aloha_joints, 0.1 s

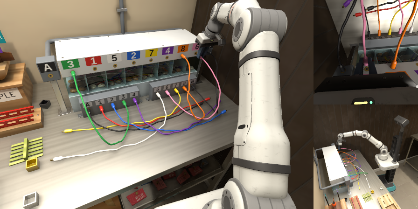R joints 20 45 58 8 64 -33, 755 -228 222, 26 4 -96, -16 99 0, 13. Torso joints 508. Base. Camera -1 259 615, 71 -25 -65, -28 -96 7
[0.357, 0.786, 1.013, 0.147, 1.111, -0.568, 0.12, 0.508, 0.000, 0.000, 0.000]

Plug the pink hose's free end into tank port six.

[0.354, 0.809, 0.966, 0.143, 1.144, -0.559, 0.00, 0.508, 0.000, 0.000, 0.000]
